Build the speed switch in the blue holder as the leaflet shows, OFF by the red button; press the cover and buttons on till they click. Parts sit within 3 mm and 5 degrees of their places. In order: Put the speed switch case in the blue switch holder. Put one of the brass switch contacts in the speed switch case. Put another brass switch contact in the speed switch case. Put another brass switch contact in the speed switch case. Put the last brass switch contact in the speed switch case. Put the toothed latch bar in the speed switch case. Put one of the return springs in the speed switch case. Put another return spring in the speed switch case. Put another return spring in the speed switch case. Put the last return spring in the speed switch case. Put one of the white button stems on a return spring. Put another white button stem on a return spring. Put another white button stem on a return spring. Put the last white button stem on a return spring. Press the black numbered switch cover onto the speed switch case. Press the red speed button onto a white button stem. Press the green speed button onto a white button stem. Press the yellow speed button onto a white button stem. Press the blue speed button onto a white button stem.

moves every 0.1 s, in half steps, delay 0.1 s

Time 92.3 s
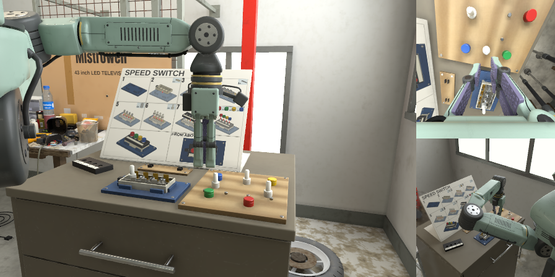C512 R500544402500600500493500400019e410485399

R508502500
R502506500
R500506500
hold
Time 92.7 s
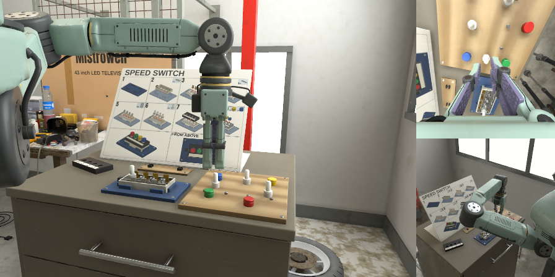C512 R503545402500600500494500400019e413486400

hold
R498516500
R496532499498500500500
R498532500
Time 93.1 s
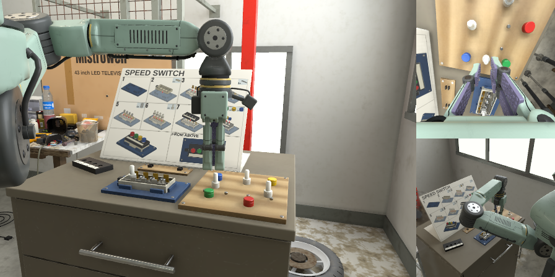C512 R503547402500600500494500400019e412486400

R498522500
R500512500
hold
R500502500
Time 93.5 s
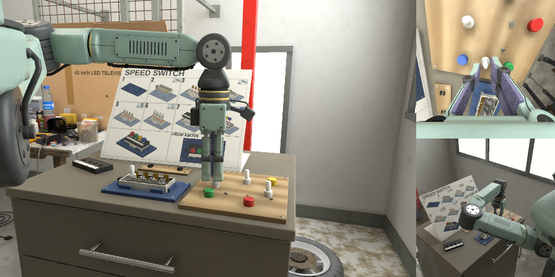C512 R503552402500600499494499400019e412489401

R500500500500500500489
hold
hold
hold
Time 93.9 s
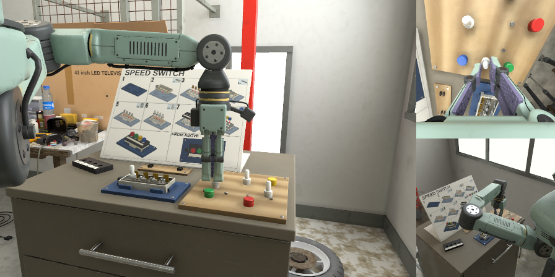C512 R503552402500600499494499400012e412489401

hold
hold
R498490500
R492478500
R471464502
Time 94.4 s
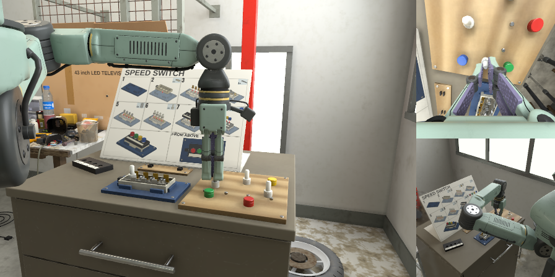C512 R503551402500600499493499400009e412489401

R446458503
R419468506
R396484507
R382494508
